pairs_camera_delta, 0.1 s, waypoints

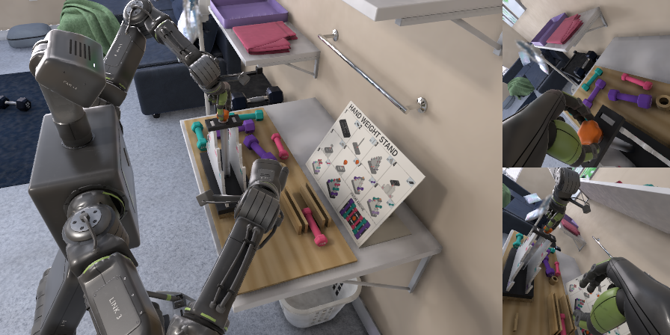R 27 46 852, 9 36 93, 15 -93 34, 35, tips 15 22 124, 24 72 125, 6 72 125, -10 40 66, -21 39 60. L -88 -174 1172, 1 75 66, -15 66 -74, 34, tips 14 -22 125, 25 -69 126, 6 -72 126, -10 -41 66, -22 -39 59. Base. Camera 953, -1 -75 -66

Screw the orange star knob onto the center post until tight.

R: position x=-1 y=-1 z=+0 rotation rx=+0.0 ry=+0.0 rz=-0.1 grip=+1 thumb thumb_x=+1 thumb_y=+1 thumb_z=+0 index index_x=+0 index_y=+0 index_z=+0 middle middle_x=+0 middle_y=+0 middle_z=+0 little little_x=+0 little_y=+0 little_z=+0 | L: position x=-1 y=+1 z=-1 rotation rx=-0.4 ry=-1.7 rz=-1.1 grip=-13 thumb thumb_x=+2 thumb_y=-4 thumb_z=-1 index index_x=-1 index_y=-1 index_z=-1 middle middle_x=+0 middle_y=+1 middle_z=-2 ring ring_x=+0 ring_y=+0 ring_z=+0 little little_x=+1 little_y=+0 little_z=-1 | base forward=+0 left=+0 turn_left=+0.0
